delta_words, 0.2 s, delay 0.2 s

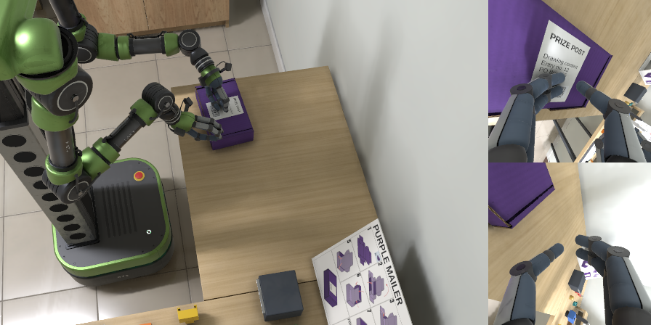R -55 1495 906, 87 47 -12, 47 -88 -6, 17, tips 0 -18 145, 12 17 146, -12 17 147. L -38 1562 1061, 32 85 -42, 51 -53 -68, 18, tips 0 19 145, 12 -15 146, -12 -18 147. Base. Camera 2434, 2 88 48, 100 -2 0

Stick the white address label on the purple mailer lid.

R right 0 tipaway 0 open 1t500500500i500500500m500500500 L left 21 up 2 near 7 tipaway 0 open 1t500499500i500498501m500499500 B500500500
